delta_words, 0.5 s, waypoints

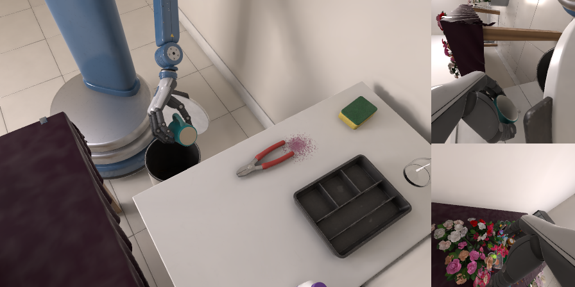R -690 391 143, 0 100 0, -25 0 -97, 136, tips 21 -15 175, 30 148 177, 6 149 178, -18 150 173, -40 147 146. L -116 962 620, 55 61 -57, 76 -7 65, 69, tips 22 -18 176, 29 -107 178, 6 -109 178, -18 -109 172, -39 -105 155. Camera 1547, 2 86 51, 100 -2 0

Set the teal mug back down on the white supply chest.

R right 0 tipaway 0 L up 1 away 3 tipaway 1 cw 5 tipright 6 close 15t499470495i499517497m500509498r500503500l500500500
